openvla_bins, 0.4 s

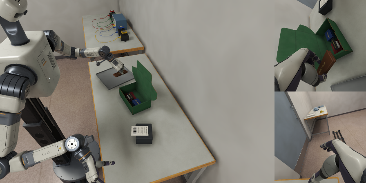R -117 380 706, 77 46 45, 1 69 -72, 96, tips 15 -12 123, 21 106 124, 4 106 125, -13 107 122, -28 104 102. L -141 -162 1332, 24 38 90, -70 -57 43, 21, tips 15 -23 124, 15 -72 125, 6 -45 63, -10 -43 56, -22 -41 51. Base. Camera 1807, 0 -73 -69

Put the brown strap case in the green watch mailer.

128 128 128 128 128 128 255 128 128 128 128 128 128 128 128 128 128 128 128 128 128 128 148 167 103 128 63 88 15 128 128 128 128 128 128 128 128 128 128 128 128 128 128 128 128 128 128
